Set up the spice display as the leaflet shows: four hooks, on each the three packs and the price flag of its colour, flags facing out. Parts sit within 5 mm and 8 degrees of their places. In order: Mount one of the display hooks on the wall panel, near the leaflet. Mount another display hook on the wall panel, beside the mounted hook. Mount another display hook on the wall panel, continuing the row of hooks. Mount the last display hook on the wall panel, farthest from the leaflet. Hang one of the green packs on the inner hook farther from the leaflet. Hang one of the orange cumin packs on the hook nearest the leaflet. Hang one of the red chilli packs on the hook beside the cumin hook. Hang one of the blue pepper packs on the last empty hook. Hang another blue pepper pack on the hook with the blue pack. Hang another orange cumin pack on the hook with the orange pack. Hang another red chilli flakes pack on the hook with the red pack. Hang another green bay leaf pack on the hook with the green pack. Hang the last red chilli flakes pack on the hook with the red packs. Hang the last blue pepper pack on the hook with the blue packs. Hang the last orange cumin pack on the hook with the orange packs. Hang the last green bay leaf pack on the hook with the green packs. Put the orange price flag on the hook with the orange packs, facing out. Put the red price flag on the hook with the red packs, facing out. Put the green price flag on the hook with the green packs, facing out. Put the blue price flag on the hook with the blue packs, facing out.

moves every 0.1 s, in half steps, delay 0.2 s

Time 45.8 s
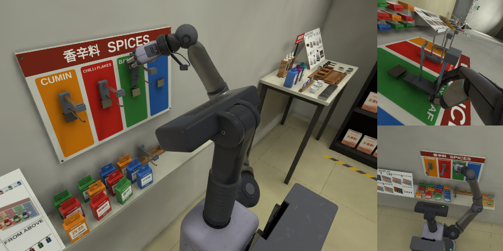C536 R458569436437552558432500426023t512519605i520555606m505555605r491536547e540605424

R494508500502502493500
R494514500
R496520498500500494500
R499526499
R500530497
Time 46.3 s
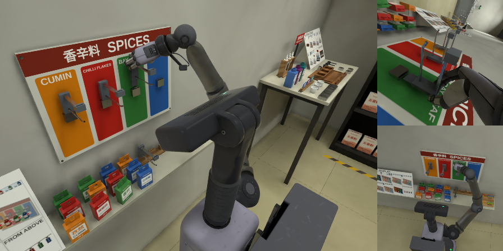C536 R458570436439553559432502427023t512519605i520555606m505555605r491536547e540605424

R500534497
R499534496
R499526496
hold
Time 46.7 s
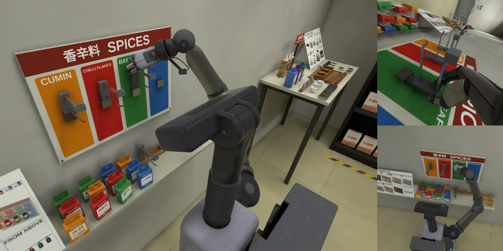C536 R458575437439554558432503427023t512519605i520555606m505555605r491536547e541608426

hold
hold
R500500497
hold
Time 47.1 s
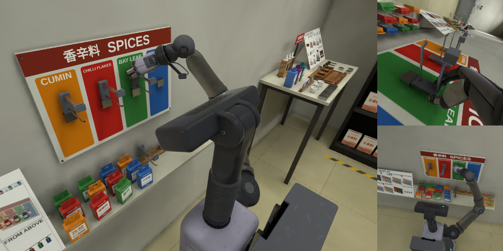C536 R458578436439554558432503427023t512519605i520555606m505555605r491536547e543610427

Rt501516496i499491498m500493498
R499498499t500506499i500497499m500498499
R499496499t500499500i500501500m500501500
R500496497t500498500i500502500m500502500
R503492494t500497500i500503500m500503500
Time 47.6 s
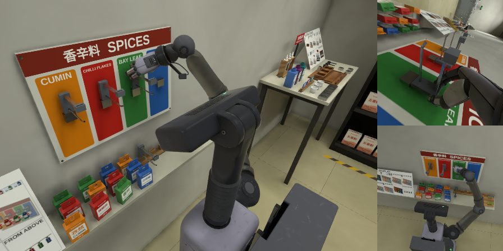C536 R458578436439554558432503427024t512519605i520555606m505555605r491536547e543610427

R515480484t500496500i500504500m500504500
R529470470t500490500i500513500m500512500r500499504e504488493
R548478449i500513500m500513500e526496498
R568494432i500509499r500499505e548510505
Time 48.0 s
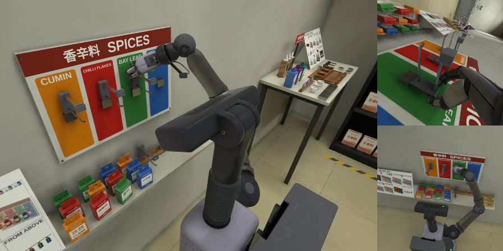C536 R459577436440554558432503427033t512515605i520560606m505560605r491536547e543609427

R583520419r500499504e570524511
R594540413501500501500r500499504e585536511
R592562411t501500500e592546510
R584580419501500501500e592556507
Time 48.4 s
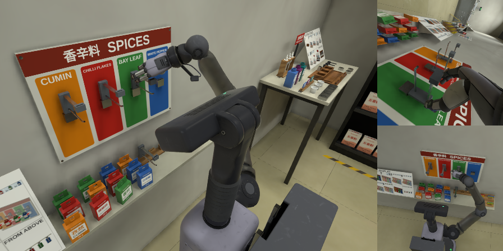C536 R469576426439554559432503427051t512507605i520571605m505571605r492534553e549610427

R557602441
R528620468499500501500
R496632498499500501500
R471636522
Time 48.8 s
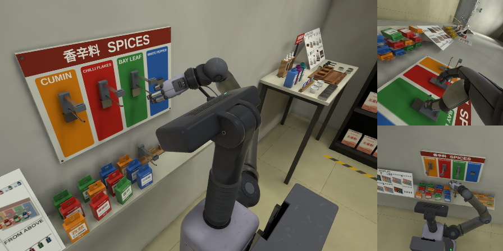C536 R482589414439552559431502427052t513507605i520571605m505571605r491534555e563618428

R456636535500498503500
R450634541
R453636538
R458638534501500501500
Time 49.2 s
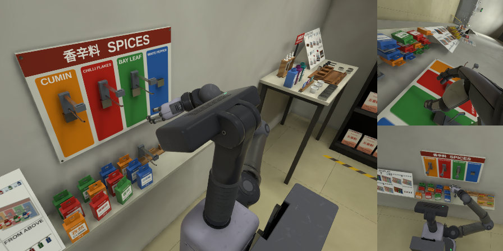C536 R478610418438552559431501427052t513507605i520571605m505571605r491534555e574628428

R464642528
R469644523501500501500
R474642522500500503500
R474636522
